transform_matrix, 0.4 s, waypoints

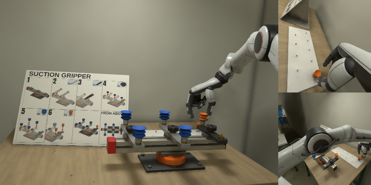R 692 -429 85, -1 1 -100, 90 44 -1, 25, tips 21 34 176, 22 99 178, 9 62 106, -14 57 93, -30 56 85. Base. Camera -34 497 363, 78 -60 -16, -60 -80 6
matrix: -0.438 0.899 -0.014 0.692 0.899 0.438 0.011 -0.429 0.016 -0.007 -1.000 0.085; gripper: 0.025; thumb: 0.021 0.034 0.176; index: 0.022 0.099 0.178; middle: 0.009 0.062 0.106; ring: -0.014 0.057 0.093; little: -0.030 0.056 0.085
base: 0.000 0.000 0.000

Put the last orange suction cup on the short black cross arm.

matrix: -0.431 0.903 -0.003 0.685 0.902 0.431 0.008 -0.425 0.008 0.001 -1.000 0.057; gripper: 0.026; index: 0.021 0.099 0.178; middle: 0.008 0.062 0.106
